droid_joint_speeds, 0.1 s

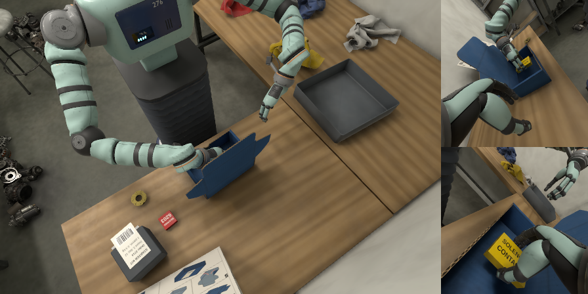R joints 50 31 -55 82 101 -71 -25, 454 -30 896, -1 -1 -100, 0 100 -1, 45, tips 14 9 104, 18 67 106, 4 67 105. L joints 30 55 -27 110 102 -81 -3, 434 208 989, 1 0 -100, -40 92 -1, 44, tips 13 -11 105, 18 -68 105, 3 -68 105. Torso joints 339. Base. Camera 791 -159 1710, -41 19 -89, 53 84 -6

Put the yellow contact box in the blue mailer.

[-0.05, -0.19, -0.01, -0.33, -0.01, 0.05, -0.31, 0.62, 0.000, 0.000, 0.000, 0.000, 0.000, 0.000, 0.000, 0.000, 0.000, 0.00, 0.00, 0.00, 0.00, 0.00, 0.00, 0.00, 0.45, 0.000, 0.000, 0.000, 0.000, 0.000, 0.000, 0.000, 0.000, 0.000, 0.000, 0.000, 0.000, 0.00]
